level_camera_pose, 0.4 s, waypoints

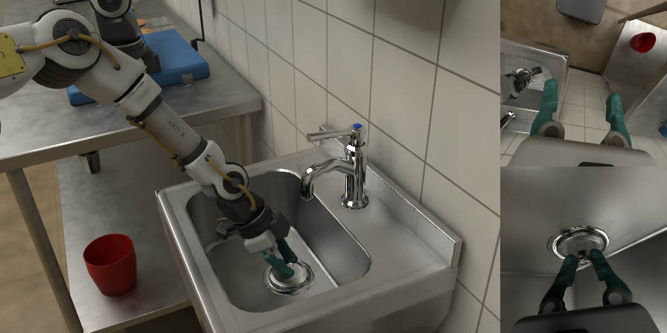R 15 620 662, 49 86 -12, 24 0 97, 19. L -234 370 825, 0 100 0, -36 0 93, 72. Camera 1457, -4 53 85, 100 8 0
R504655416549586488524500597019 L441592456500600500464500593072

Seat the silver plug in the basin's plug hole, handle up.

R504655415548587488524500597038 L442593456
